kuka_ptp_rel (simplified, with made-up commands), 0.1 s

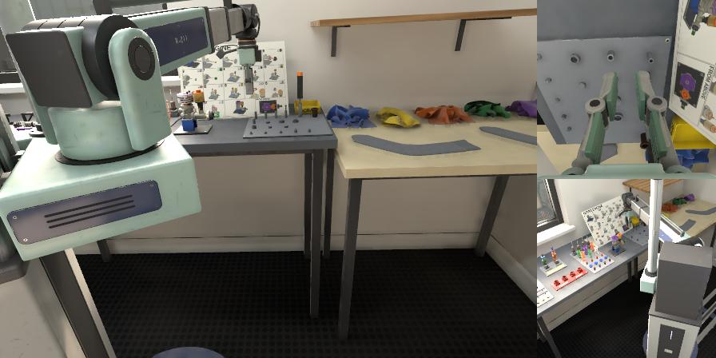R joints -47 96 107 107 0 -96 76, 506 490 973, -1 0 -100, 48 88 0, 19. Torso joints 642. Base. Camera 68 -543 1161, 39 81 -44, 89 -45 -5

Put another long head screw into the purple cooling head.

PTP_REL {A1 1.14, A2 -0.71, A3 5.9, A4 5.9, A5 0.00, A6 0.70, A7 -1.14}
